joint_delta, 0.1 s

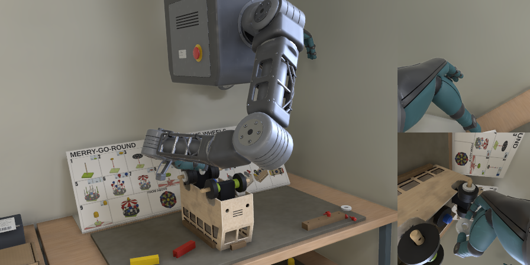R joints -29 30 -103 108 -98 -76 0, -53 12 235, 90 -16 -40, 7 97 -24, 18, tips 17 24 106, 17 70 108, 7 45 63, -11 44 55. L joints 49 34 -27 125 40 -115 44, 495 190 552, 0 0 -100, -100 0 0, 96, tips 15 12 123, 21 -106 124, 4 -106 125, -13 -107 122. Torso joints 580. Base. Camera -603 -1075 589, 43 88 -19, 89 -45 -6

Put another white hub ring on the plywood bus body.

R495522476414435462533485t501507498i501493497m500500501r500500500 B500500500
